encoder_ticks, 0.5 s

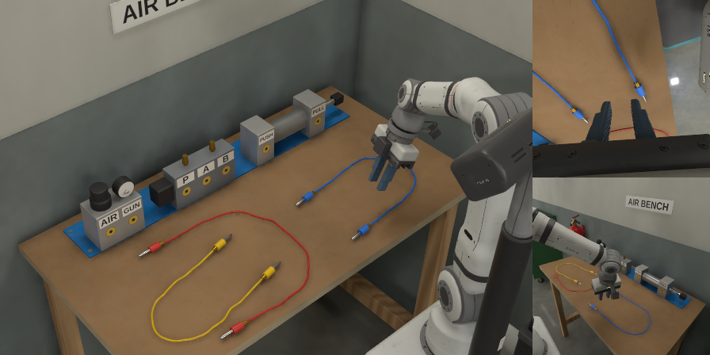R joints 25 -2 125 22 62 -111, 401 -82 109, 9 31 -94, -97 26 -1, 26. Torso joints 336. Base. Camera -517 1037 1314, 58 -50 -64, -64 -77 1
2337,2022,3468,2293,2756,781,26,336,0,0,2048

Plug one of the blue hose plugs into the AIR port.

2286,2065,3528,2334,2759,538,26,336,0,0,2048
